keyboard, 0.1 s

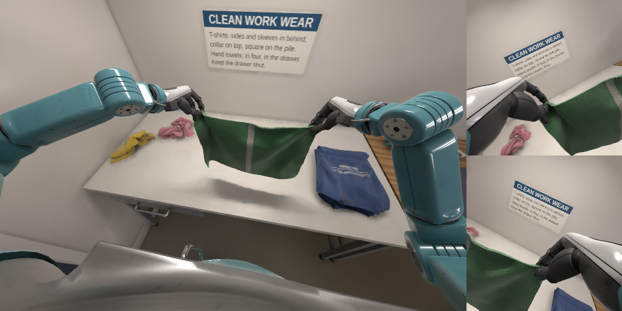R 242 299 364, -29 91 30, 18 -26 95, 0, tips 15 38 125, 21 50 125, 3 49 127. L -112 300 416, 38 91 18, -18 26 -95, 0, tips 16 -58 118, 22 -68 124, 5 -37 120. Base. Head 10 50. Camera 1536, 0 77 64, 100 0 0

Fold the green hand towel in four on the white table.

-
